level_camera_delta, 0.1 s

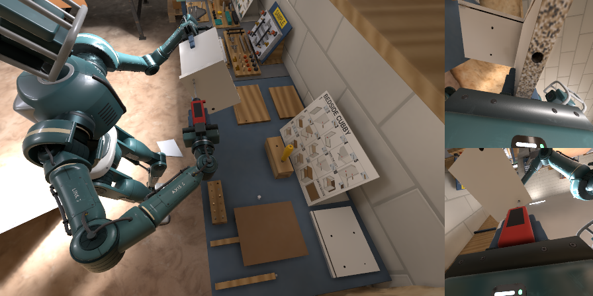R -78 530 474, -16 -1 99, -99 0 -16, 42. L -119 523 839, 16 -1 -99, -35 -93 -5, 16. Base. Camera 1712, 1 85 53, 100 -1 0

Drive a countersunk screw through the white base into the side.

R497498509500500500479 L500497494496501498484 B500500500
